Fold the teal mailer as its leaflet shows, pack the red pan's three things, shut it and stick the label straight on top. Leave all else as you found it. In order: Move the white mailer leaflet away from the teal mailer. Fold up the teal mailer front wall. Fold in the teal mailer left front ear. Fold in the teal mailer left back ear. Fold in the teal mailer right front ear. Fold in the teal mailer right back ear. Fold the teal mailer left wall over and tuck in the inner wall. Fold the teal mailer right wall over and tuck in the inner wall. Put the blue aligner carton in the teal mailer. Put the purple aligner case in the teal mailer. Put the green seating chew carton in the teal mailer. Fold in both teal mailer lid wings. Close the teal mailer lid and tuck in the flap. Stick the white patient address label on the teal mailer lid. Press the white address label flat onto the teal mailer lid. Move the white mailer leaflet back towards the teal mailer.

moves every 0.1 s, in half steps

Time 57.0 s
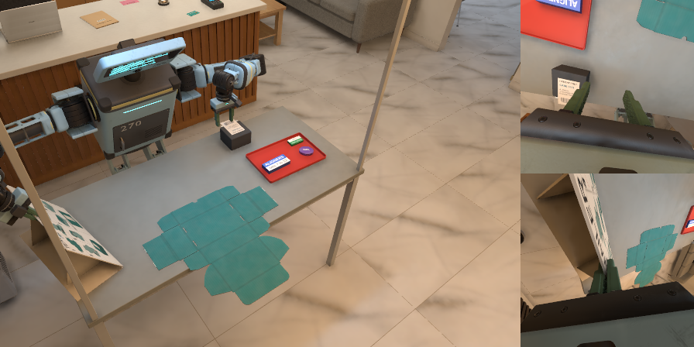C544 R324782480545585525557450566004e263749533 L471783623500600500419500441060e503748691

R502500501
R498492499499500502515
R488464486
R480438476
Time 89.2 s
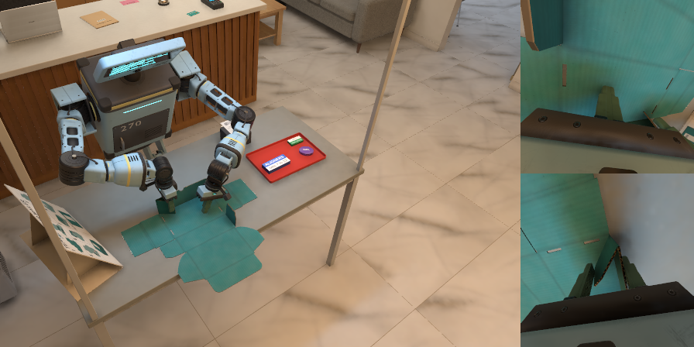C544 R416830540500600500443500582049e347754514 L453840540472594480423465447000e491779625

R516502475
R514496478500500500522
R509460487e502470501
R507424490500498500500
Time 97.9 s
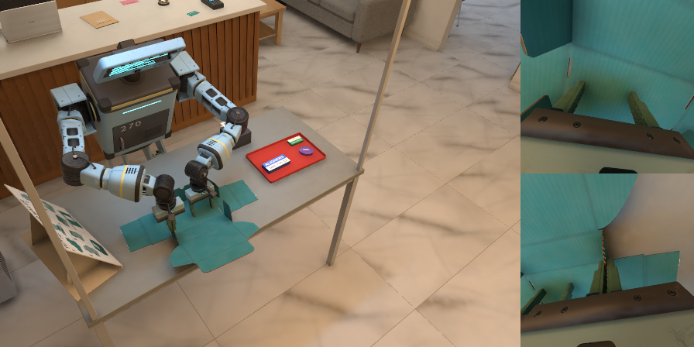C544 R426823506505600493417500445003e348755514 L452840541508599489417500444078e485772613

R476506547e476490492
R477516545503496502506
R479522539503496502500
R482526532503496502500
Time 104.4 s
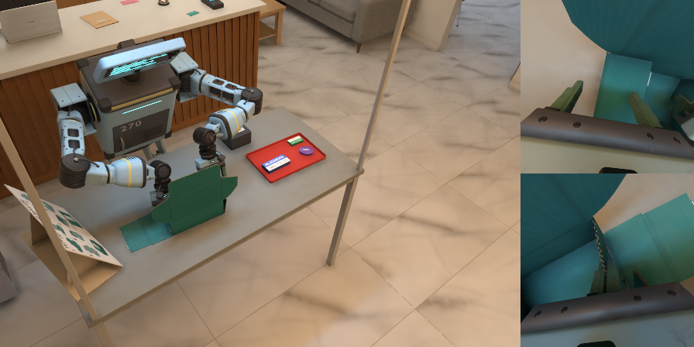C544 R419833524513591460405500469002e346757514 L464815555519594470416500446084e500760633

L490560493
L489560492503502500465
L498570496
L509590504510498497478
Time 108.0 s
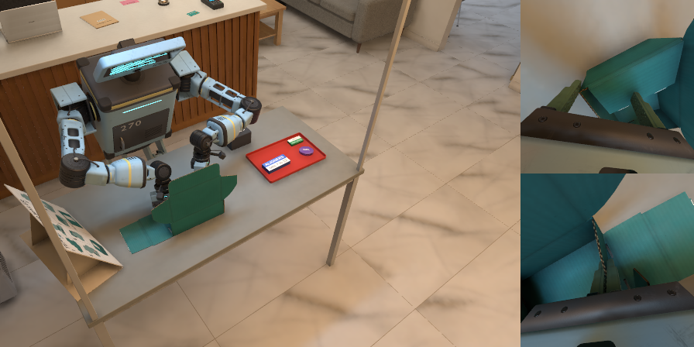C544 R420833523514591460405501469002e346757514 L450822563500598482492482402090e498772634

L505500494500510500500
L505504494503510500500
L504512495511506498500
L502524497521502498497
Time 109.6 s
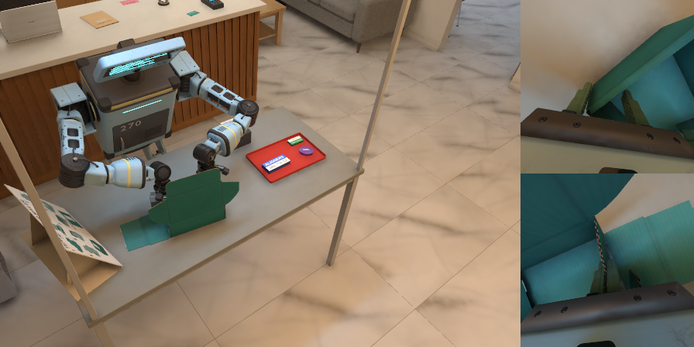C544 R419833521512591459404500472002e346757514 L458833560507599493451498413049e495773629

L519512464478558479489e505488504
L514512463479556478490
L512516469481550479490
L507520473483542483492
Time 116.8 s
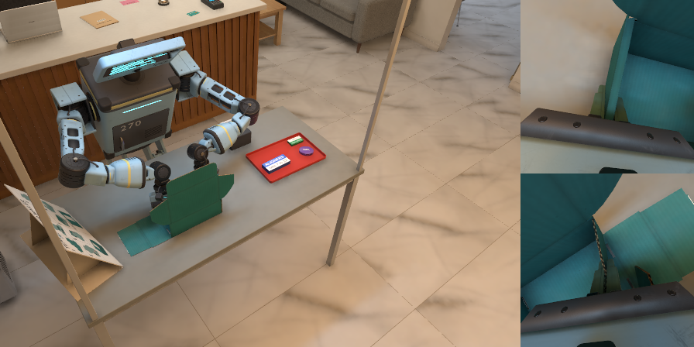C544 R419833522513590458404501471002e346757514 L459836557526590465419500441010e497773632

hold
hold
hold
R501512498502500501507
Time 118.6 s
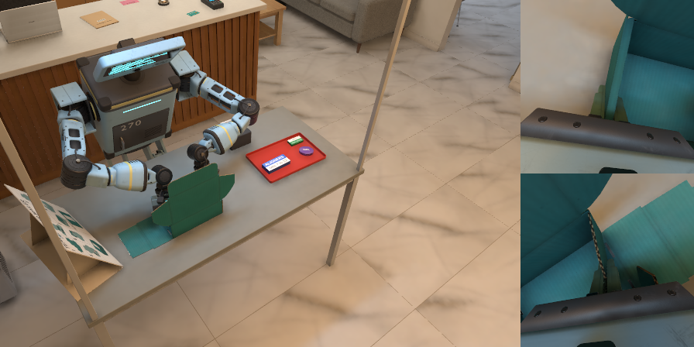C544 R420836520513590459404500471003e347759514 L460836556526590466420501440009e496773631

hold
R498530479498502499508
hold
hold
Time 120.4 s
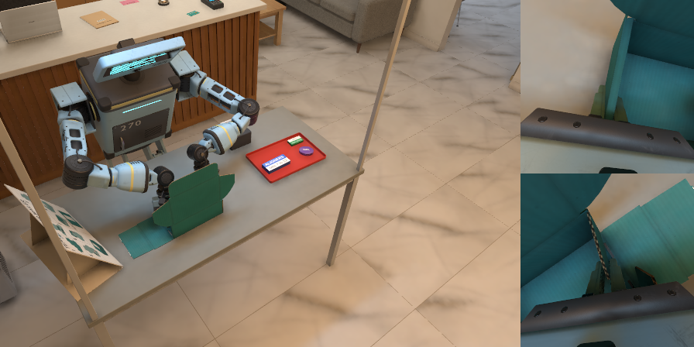C544 R421837519510591459404498471011e348760515 L460836556526590467420501439009e496773631

R511524485
R510524483
R510524483
hold
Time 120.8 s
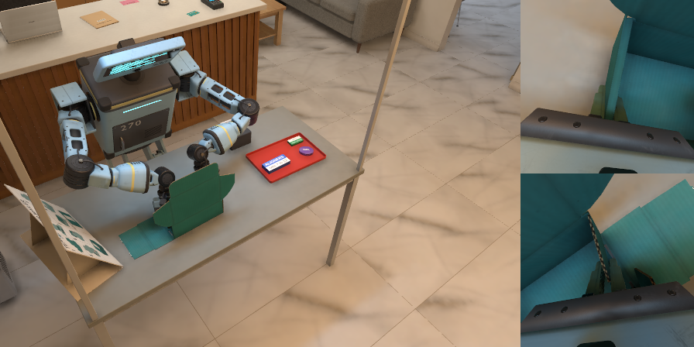C544 R422838519510591459404498471011e349760515 L460836557527591467421501439009e496773631

R507522487497500493497
hold
R507522490499498492497
hold
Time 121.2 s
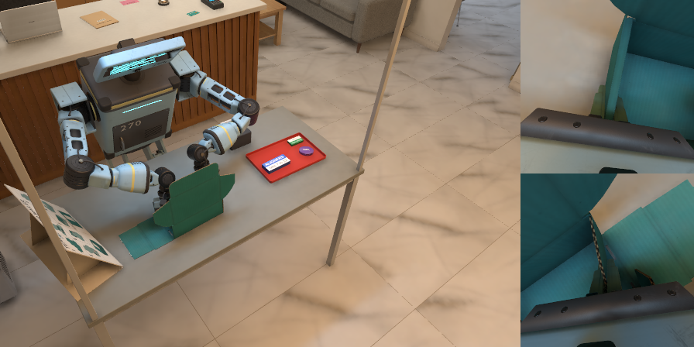C544 R422838518511591459404498471003e349760515 L460836557527591467421501439009e496773631

R503522490497500493497
hold
hold
R500524490495500496506 L500514497496506499507
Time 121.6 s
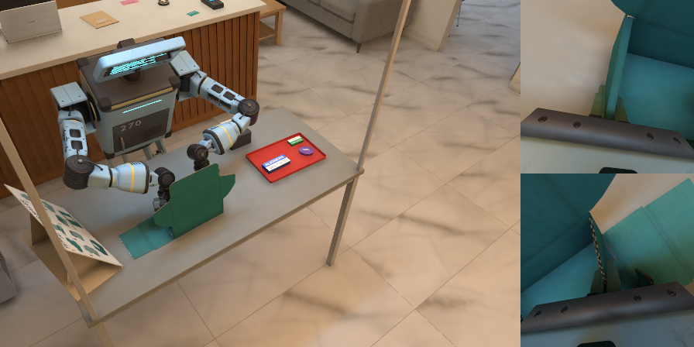C544 R423837518511591460404499471002e349760515 L460836557527591467421501439009e496773631

L500522497
L500526497
L500530497
L500534497
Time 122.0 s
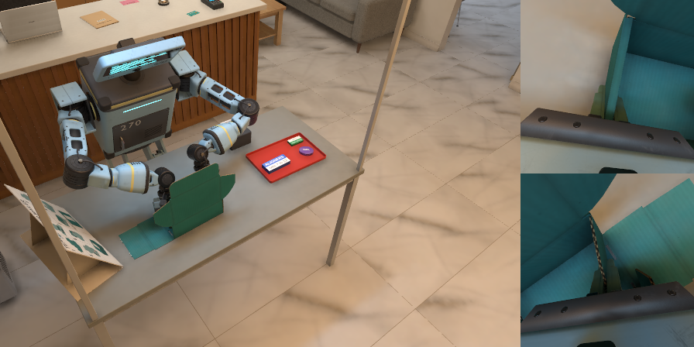C544 R423837518511591460404499471002e349760515 L460836557527590467421501439009e496773631

L500536497
L500536497497504500507
hold
hold
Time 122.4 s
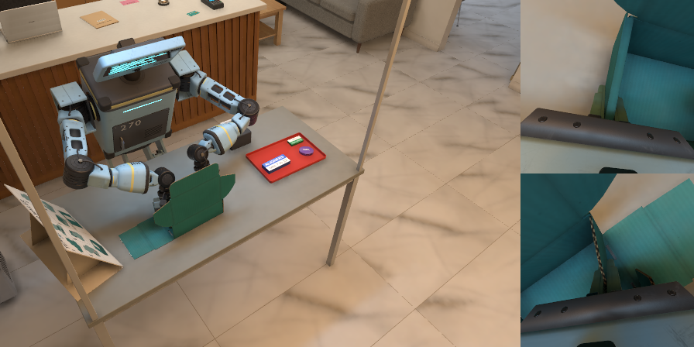C544 R423837518511591460404499471002e349760515 L460837556527590466421500439010e496774631

hold
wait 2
R500518493497500498512 L500526497498504499506
R501514496498500499527 L500520497498502499500
R502508501500500497500 L501512498497500500500
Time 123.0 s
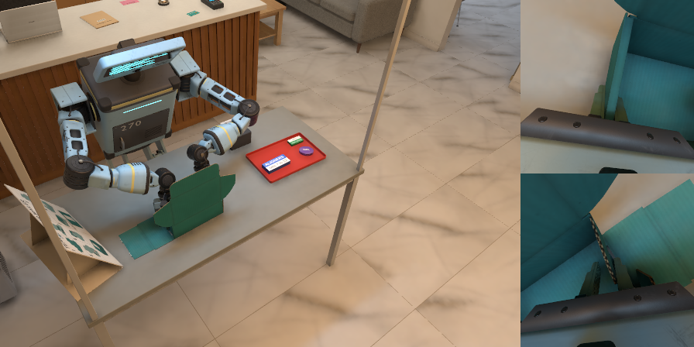C544 R422838518510592461404498471029e349760515 L460837556527590466421501439010e496774631

R501496506 L501506498
R503466520498502496500 L507506500
R507434532 L513506502e504494508
R511416540498500499500 L519506504496498502500
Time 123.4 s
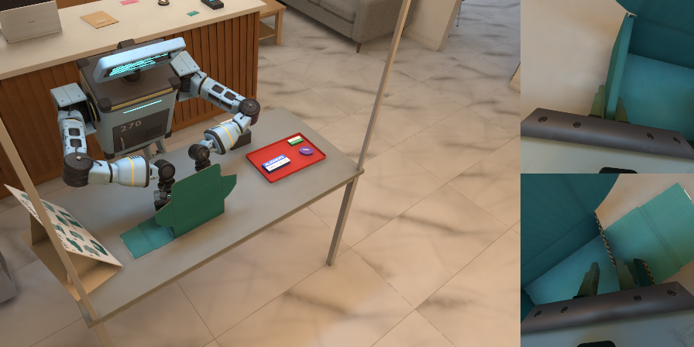C544 R423828523511591461404499471029e349756515 L461837557526590465421499439010e497773632

R509420539 L523506506495500504500
R505428528506496499497 L524506508494500505500
R496440509514492498496 L526506509492500504500
R478458476527482493496 L527506507494500505500
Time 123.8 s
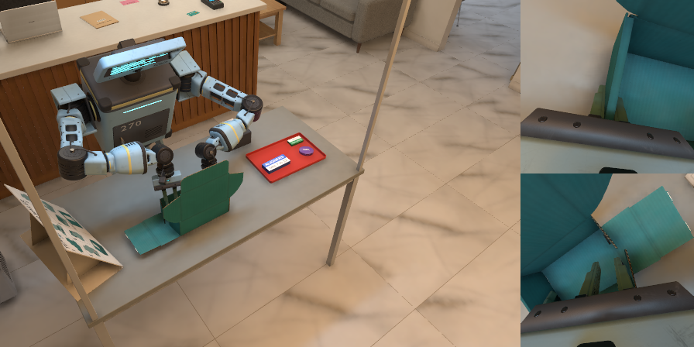C544 R423813527515594468406503466023e347748514 L466837558522590462422494438010e500773639

R461478447539472491500 L527506507494502505500
R452486433546468491496 L528506505494502505500
R450486432547470490500 L529506508492500504500
R451492435544472487496 L529504508
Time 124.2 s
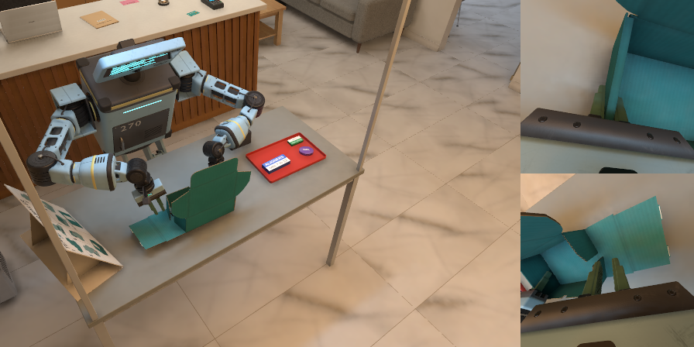C544 R413809514526597504416524451015e324751510 L472837560518589459422488439010e502772646

R450504439539474484500 L529506508
R449520441530486479496e435532505 L528506505
R448534443521498478500 L525506506
R450546447516504477497 L525506506
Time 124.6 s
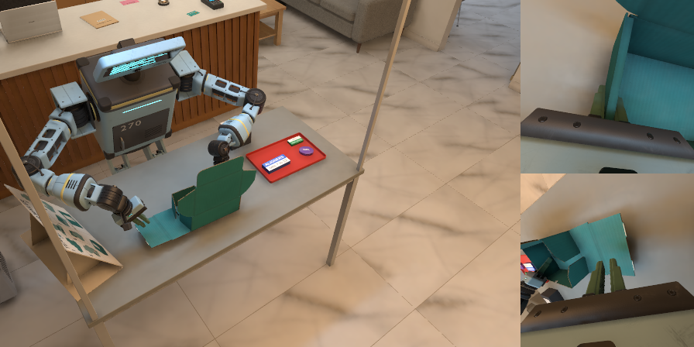C544 R402813501539588526426547452005e309758511 L477837561518589459422488439010e503771650

R457552454515506476500 L521506505
R475534472509504484500 L513506502
hold
hold
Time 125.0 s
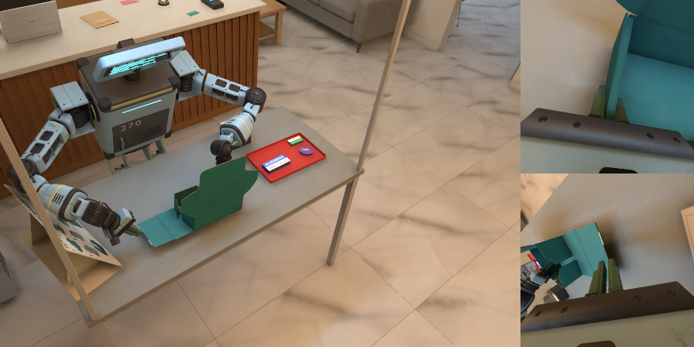C544 R397819496548583530430557456005e302764513 L479837562518589459422488439010e504771652

R502502501
R500502500
hold
R499502502
R500502503
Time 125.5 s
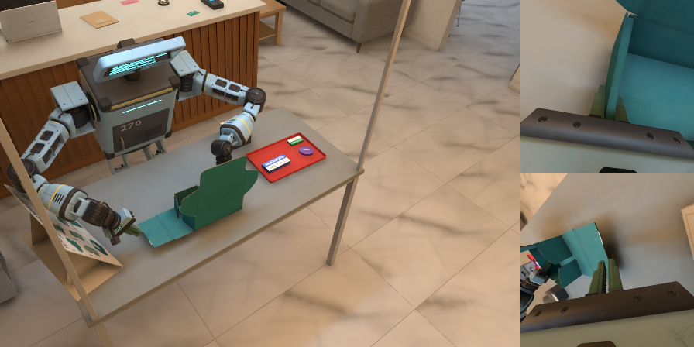C544 R397819496548583530430556456005e302764513 L479837562518589459422488439010e504771652

hold
hold
hold
Re501490498
Re502478497
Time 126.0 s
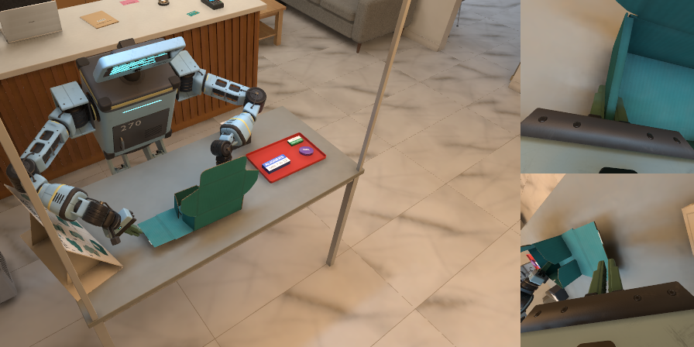C544 R397819496547583530430556456005e302763513 L479837562518589459422488439010e504771652

Re502472497
Re505470496
Re505470496
Re507470497 Le502496501
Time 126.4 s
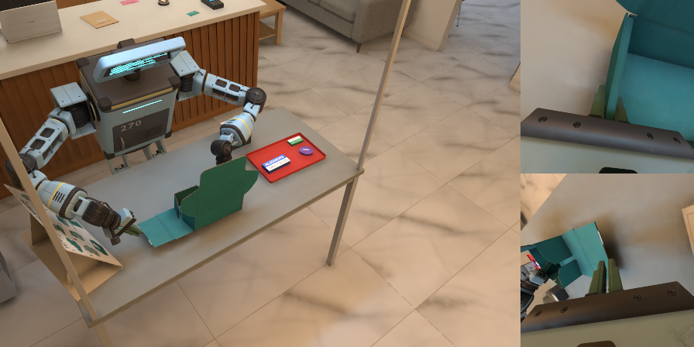C544 R397819497547583530430556456005e303757512 L479837562518589459422488439010e504771652

Re510470497
hold
hold
hold
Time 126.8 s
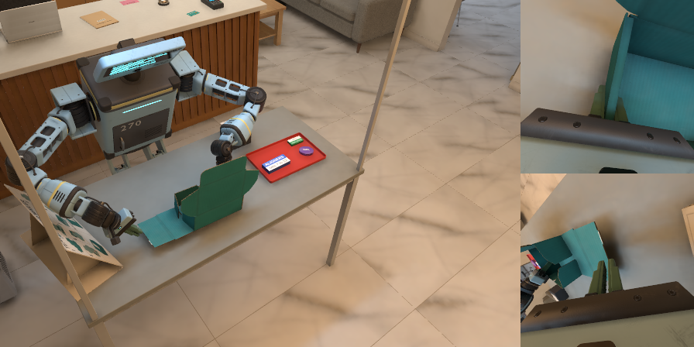C544 R397819496547583530430556456005e303753512 L479837562518589459422488439010e504770651

R502530497 L515506506498502499500
R504560495501502498500e514524498 L525506510
R504578498e517532497 L520506510
R508574503e518534498 L509506504
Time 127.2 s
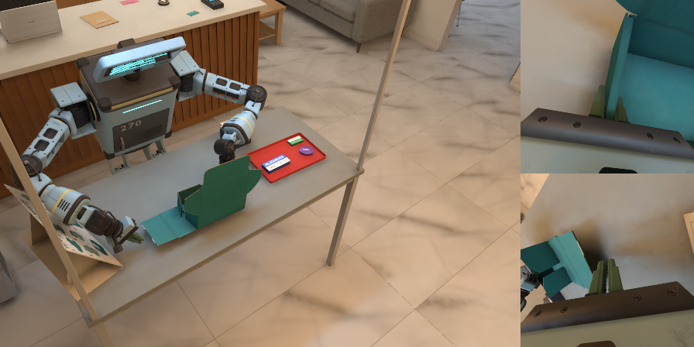C544 R398832496548582530430557458005e306758511 L482837563518589459422487439010e504770654

R522546518e521522498
R541504529e524498498
R544470534e520480497 L503506502501502496500
R538446533e512468497 L502506501503502492500
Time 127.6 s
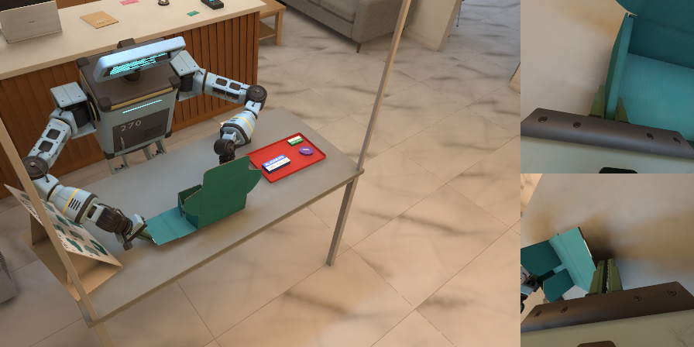C544 R405831502548582530430557457005e311759511 L483837564519590461421490439010e504769654

R527434527e504464498 L494506498503500492500
R525432528e503464500 L481506492502500494500
R524434525496500499500e502460501 L475506490502500494500
R525440528490502500505e506452502 L475506490502502494500
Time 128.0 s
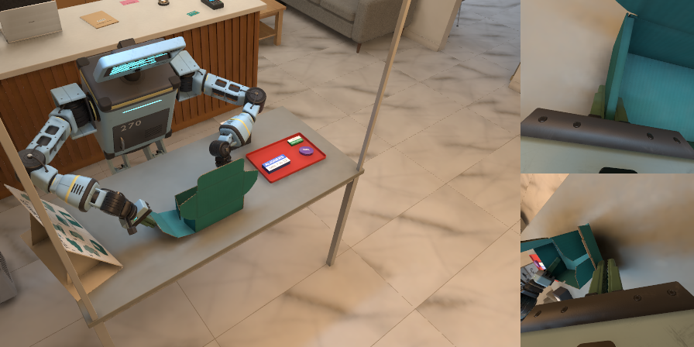C544 R410817507548583527429556456005e311750510 L480837563524590464421496439010e503769649

R525448530482504504500 L475506490502502494500
R527454532476506510515 L473506490503502492500
R528458533467504515500 L471506492
R528466533458502521526 L471508492
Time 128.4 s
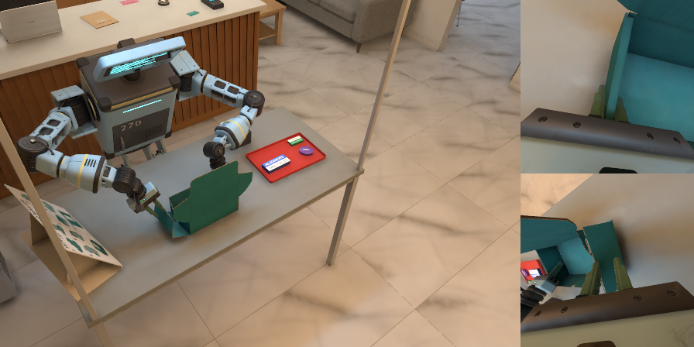C544 R416808514541591507424539448031e317737512 L475837561526590466420500439010e502770644

R527476532450498528500 L471508492
R525484528449496530500 L474506491
R515490516466496520500 L484506496
R505496504
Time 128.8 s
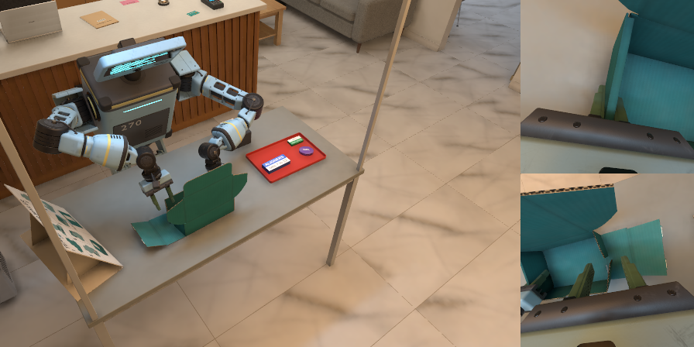C544 R420805519525595480421509439049e335722517 L471837560526590466420500439010e500771640

R500500497499500502500
hold
R495502496503500500496
R468514479519500501500e462516487 L498508499
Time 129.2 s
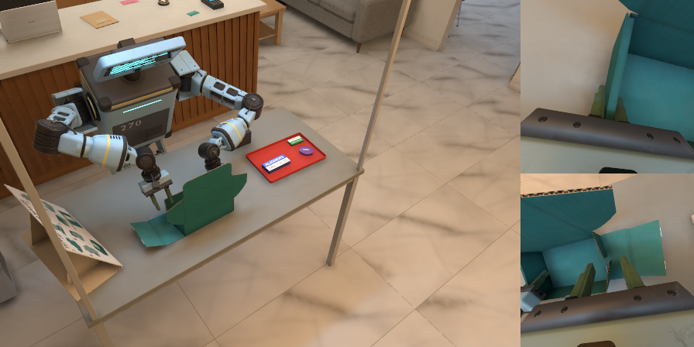C544 R418805518525595483421510439045e335722517 L471837560526590466420500439010e500771640

R437528457532500503496e427544475 L498510499
R422534444539500504500e416558474 L498512499
R422536444540500502496
R429538448534500497500 L498512499
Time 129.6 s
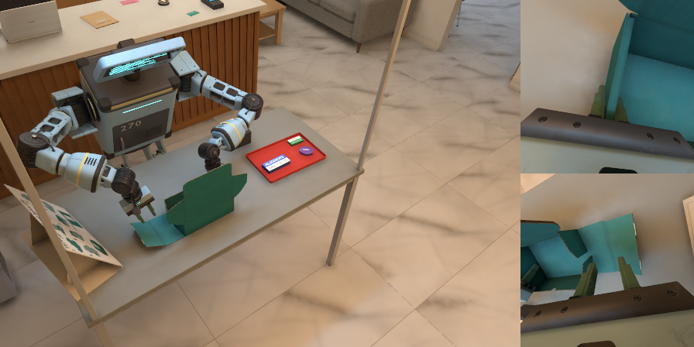C544 R402812507524597510421525445038e319733513 L471837560526590466420500439010e500772640

R434542452526500492496
R438546453518502488500
R444552457513504485496
R465562473510504483500e464544501
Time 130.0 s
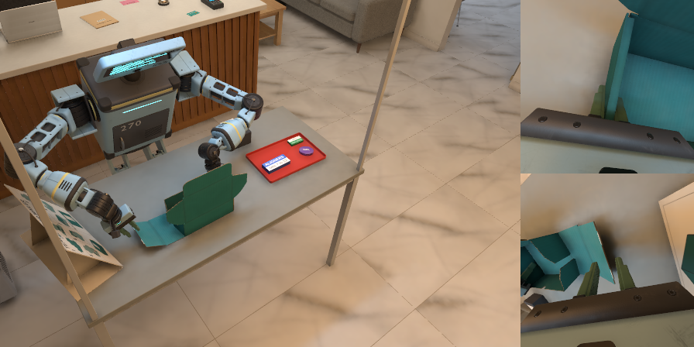C544 R390823498534591522423540450030e305745512 L471837560526590466420500439010e500772640

R487572488509504484496
R503568500508504486500
R511560508509504487496
R528538523509504484500
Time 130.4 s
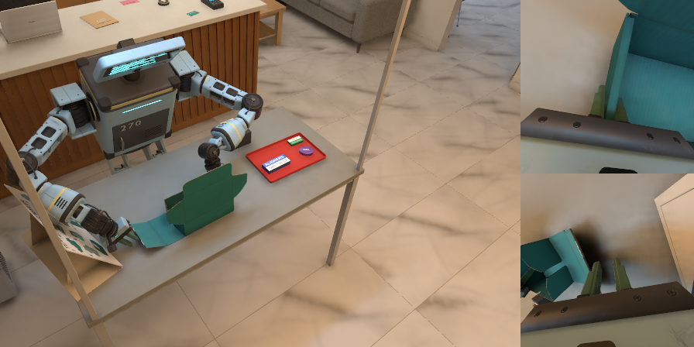C544 R390836498544585528427552456022e302755512 L471837560526590466420501440010e500772640

R543516533508502486496
R536484526504502491500
R524466518502502497496
R522458514
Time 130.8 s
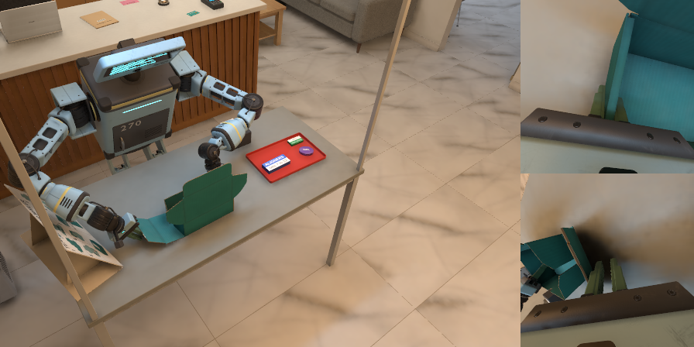C544 R397832503549582529429557458013e304756512 L471837560526590466420500440010e500772640

R524458515500500500496e508470499
R524458518
R526458519
R528460520499500502500
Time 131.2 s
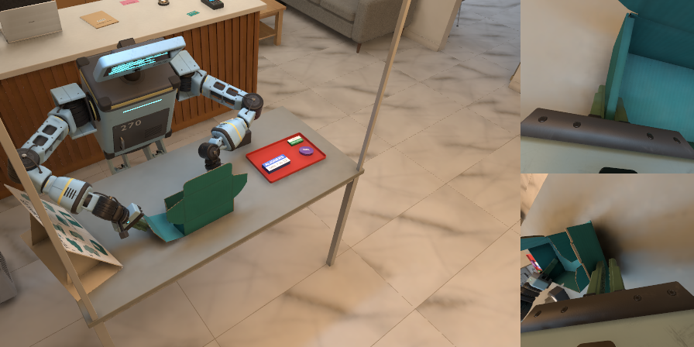C544 R402823507549582529429557458009e306751511 L471837560526590466420500440010e500771640

R529460521494502501500
R532462523490502503500
R531466522488504503503
R522478514490502503503
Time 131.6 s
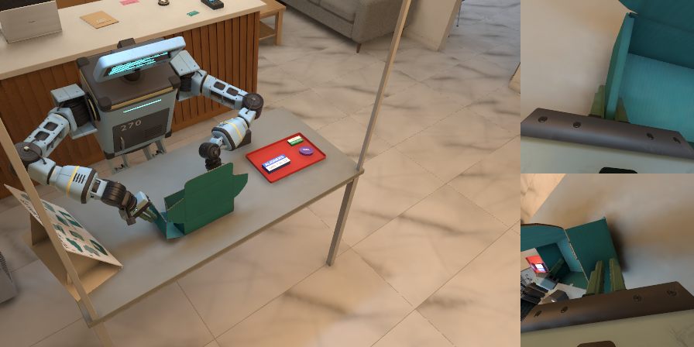C544 R409815512548585521427552455011e310744511 L471837560525590465420499440010e501771641

R509492504497500500497
hold
hold
R500500500
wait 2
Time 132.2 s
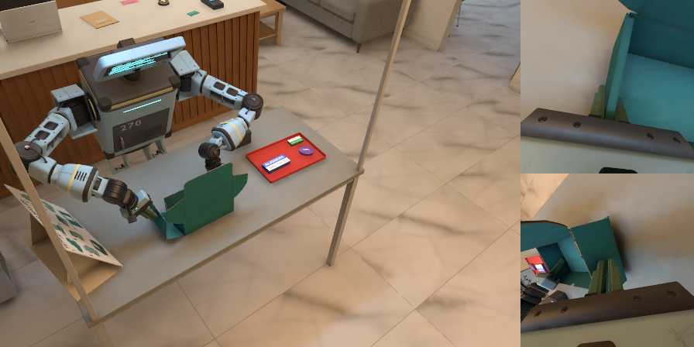C544 R409815512547586521427551455006e311742511 L471837560526590466420500440010e500771640

hold
R469520478507498500500
R437542454513498499500e456538503
R424554445511498498500e452542505
